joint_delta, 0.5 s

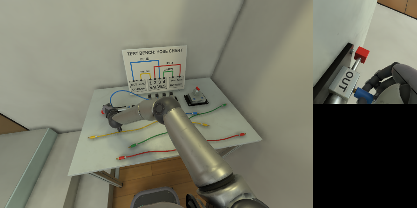R joints 99 -12 46 71 14 43 -120, 617 190 50, 86 -21 -47, 29 95 10, 1, tips 13 29 89, 15 49 92, 6 38 53, -9 36 47. Torso joints 760. Base. Camera 124 -13 582, 66 -10 -74, -15 -99 0

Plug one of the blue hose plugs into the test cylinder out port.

R515487499495561484449499t505521487i505479485m500500500r500500500 T499 B500500500
